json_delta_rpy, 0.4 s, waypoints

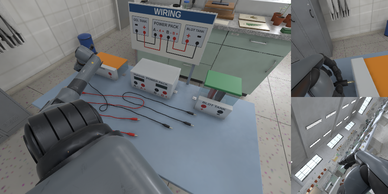R 509 -45 569, 71 69 12, 68 -72 12, 96, tips 17 -13 122, 29 106 123, 6 107 125, -18 107 121. L 265 847 44, 34 18 -92, 63 -77 8, 1, tips 17 -33 108, 25 -55 109, 6 -45 64, -14 -43 56. Base. Head 49 49. Camera 100 59 568, 44 50 -75, 75 -66 0

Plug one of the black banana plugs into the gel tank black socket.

{"right": {"position": {"x": 1.2, "y": -0.3, "z": -0.3}}, "left": {"position": {"x": 0.3, "y": -0.4, "z": -0.3}, "rotation": {"roll": 0.1, "pitch": -0.1, "yaw": -0.1}, "grip": 0.00, "thumb": {"thumb_x": 2.8, "thumb_y": -10.7, "thumb_z": -4.6}, "index": {"index_x": -1.0, "index_y": 9.5, "index_z": -5.6}, "middle": {"middle_x": 0.0, "middle_y": 0.0, "middle_z": -0.1}, "ring": {"ring_x": 0.2, "ring_y": -0.1, "ring_z": 0.0}}, "head": {"pan": -0.2, "tilt": 0.0}}
